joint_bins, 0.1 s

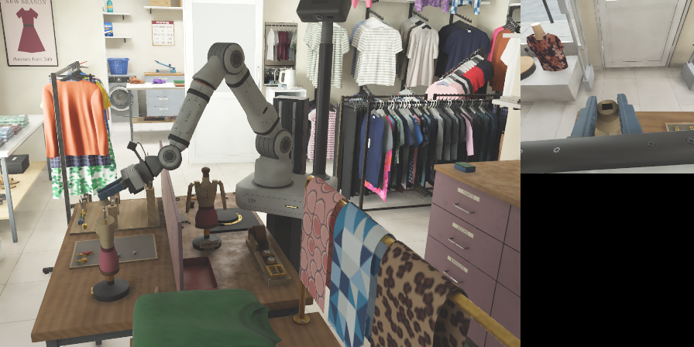R joints 21 33 114 -136 37 -25, 643 -328 330, 59 -68 -43, -75 -66 0, 25. Torso joints 607. Base. Camera 1667 555 786, -90 -34 -29, -36 93 2

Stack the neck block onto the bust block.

128 129 128 126 129 130 1 128 128 128 128
